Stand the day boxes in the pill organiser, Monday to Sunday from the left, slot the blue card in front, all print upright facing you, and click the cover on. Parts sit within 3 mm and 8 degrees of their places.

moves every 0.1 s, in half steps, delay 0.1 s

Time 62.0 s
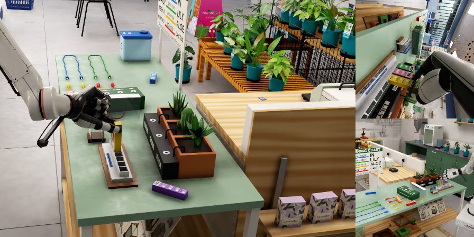C525 R465663583584548526470500595007t522547676i522587678m510563589r485561579l469560572e353561569

R498500500504500497500t500499500i500501500
Rt500499500i500502500
Rt500499500i500502500
Rt500498500i500502500
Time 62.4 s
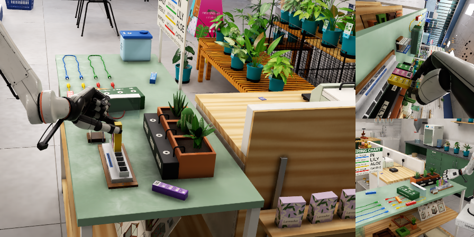C525 R465664583584546528470498595011t522544676i522589678m510563589r485561579l469560572e354562568

Rt500491500i500508500m500499506r500498505l501498504
Rt499492500l500498504
Ri499505500m499499511r500498510l501497508
Rr500498507l500499503
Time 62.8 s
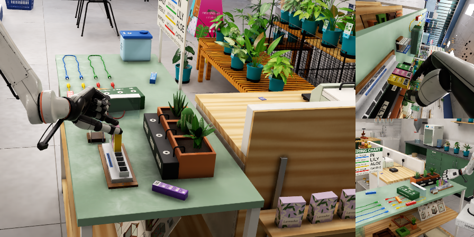C525 R465663583584546528470498595021t522537677i522596678m510562594r485559583l469558575e354562568

R498496500t500503500i500498500m499500509r500499509l501498508
R493482489500504502500t500504500r500499505l501499505
R495470475502508502500t500509498i501492498m500500501r500500501l501499502
R521478458502516504500t500501500i500499500m500500501r500500501l501500501
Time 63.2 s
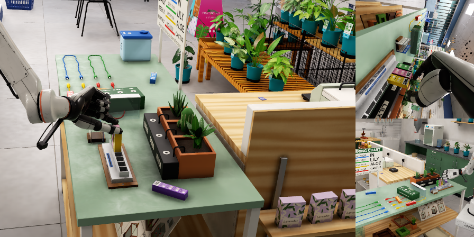C525 R465662582585546527471498596020t522538677i522597678m509562604r486557593l469555583e352561569

R551498442503522508500t500505499i500494499m500500499r500500499l501500499
R568510436505526509500t500496501i499502501m500500502r500500501l501500502
R572512434503528508500t500501500i500498500l500500501
R572514434503530508500t499496501i499501501
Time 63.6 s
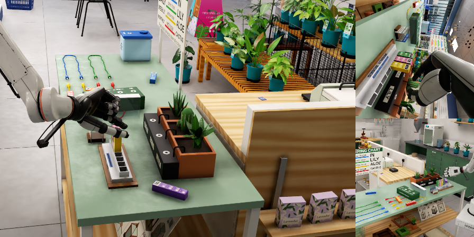C525 R475661570585550516486494599013t522542676i522593677m509561604r486557593l470555583e355564566

R572520436503530506500
R570528440503530506500
R567536444501530506500t500499500
R554548454501530506500
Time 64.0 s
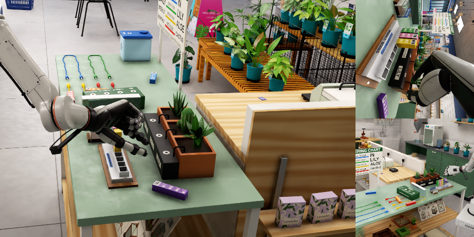C525 R491666555582557500507490599018t521539677i521594679m509561605r486557594l469555584e363571562

R538558468502526504500
R520554484500518502500
R507546495500510500500
R498524500
